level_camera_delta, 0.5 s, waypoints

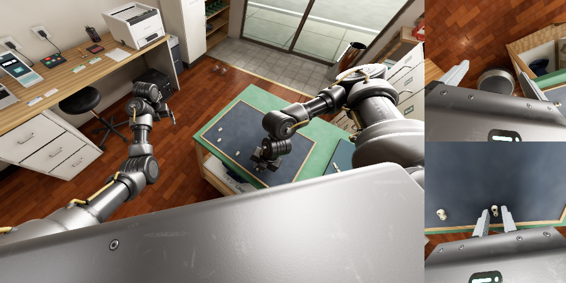R 218 634 234, 0 100 0, 84 0 -54, 27. L -263 592 454, 0 100 0, 98 0 20, 110. Base. Camera 662, 0 86 51, 100 0 0

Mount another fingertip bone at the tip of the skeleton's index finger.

R500507500500500500473 L500500500 B500500500
